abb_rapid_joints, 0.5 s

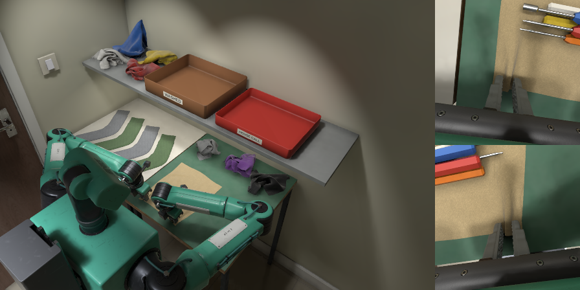R joints 83 11 -97 122 -112 92 -69, 394 43 795, 22 0 -98, 0 -100 0, 15. L joints 73 61 -88 141 -117 87 -98, 400 228 795, 22 0 -98, 0 -100 0, 16. Torso joints 514. Base. Camera -193 -590 1960, 61 44 -66, 60 -80 3
T_ROB_R: MoveAbsJ [82.9,11.3,-96.6,122.0,-112.0,91.6,-68.5], vmax, fine, tool0;
T_ROB_R: g_MoveTo 14.8;
T_ROB_L: MoveAbsJ [73.2,60.5,-87.8,141.4,-117.3,87.0,-98.4], vmax, fine, tool0;
T_ROB_L: g_MoveTo 15.6;
Set_torso [514.1];
Set_base [0.0,0.0,0.0];

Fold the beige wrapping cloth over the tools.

T_ROB_R: MoveAbsJ [82.7,10.4,-96.7,121.2,-111.9,91.6,-68.5], vmax, fine, tool0;
T_ROB_R: g_MoveTo 6.4;
T_ROB_L: MoveAbsJ [73.0,59.6,-87.9,141.3,-117.7,87.2,-97.6], vmax, fine, tool0;
T_ROB_L: g_MoveTo 7.6;
Set_base [0.1,0.1,0.0];
